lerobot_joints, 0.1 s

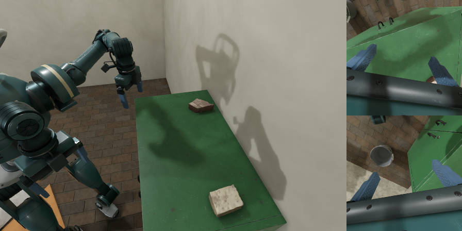R joints 115 11 -89 100 -65 91 -91, 351 29 181, 0 0 -100, 0 100 0, 110. L joints 50 108 -26 130 -66 100 -136, 259 393 178, 4 1 -100, -23 97 0, 110. Torso joints 371. Camera 726 -5 624, -40 61 -68, 83 55 0
{"right_j1.pos": 114.8, "right_j2.pos": 11.3, "right_j3.pos": -89.3, "right_j4.pos": 100.3, "right_j5.pos": -65.1, "right_j6.pos": 91.0, "right_j7.pos": -90.6, "right_grip.pos": 100, "left_j1.pos": 50.4, "left_j2.pos": 108.5, "left_j3.pos": -26.0, "left_j4.pos": 130.0, "left_j5.pos": -65.5, "left_j6.pos": 100.0, "left_j7.pos": -136.2, "left_grip.pos": 100, "t1.pos": 370.9}

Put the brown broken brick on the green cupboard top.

{"right_j1.pos": 114.8, "right_j2.pos": 11.4, "right_j3.pos": -89.3, "right_j4.pos": 100.4, "right_j5.pos": -65.1, "right_j6.pos": 91.0, "right_j7.pos": -90.6, "right_grip.pos": 100, "left_j1.pos": 48.9, "left_j2.pos": 108.9, "left_j3.pos": -31.5, "left_j4.pos": 123.2, "left_j5.pos": -71.9, "left_j6.pos": 96.2, "left_j7.pos": -137.8, "left_grip.pos": 100, "t1.pos": 370.9}
